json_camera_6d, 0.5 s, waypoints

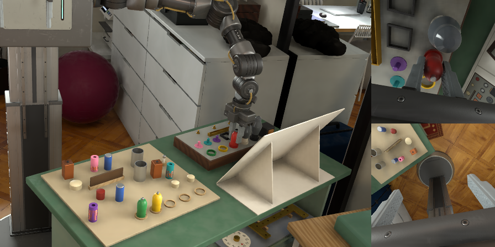R -432 -273 1321, -12 88 46, -93 5 -36, 110. L 182 52 1795, -12 88 46, 64 43 -64, 28. Base. Camera 925, 12 -88 -46
{"right": {"position": [-0.432, -0.273, 1.321], "rotation": [0.338, 0.470, -0.815, -0.933, 0.055, -0.355], "gripper": 0.110}, "left": {"position": [0.182, 0.052, 1.795], "rotation": [0.762, -0.213, 0.611, 0.635, 0.427, -0.643], "gripper": 0.028}, "base": [0.000, 0.000, 0.000]}

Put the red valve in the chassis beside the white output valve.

{"right": {"position": [-0.433, -0.273, 1.321], "rotation": [0.338, 0.470, -0.815, -0.933, 0.055, -0.355], "gripper": 0.110}, "left": {"position": [0.182, 0.049, 1.794], "rotation": [0.762, -0.213, 0.611, 0.635, 0.427, -0.643], "gripper": 0.042}, "base": [0.000, 0.000, 0.000]}
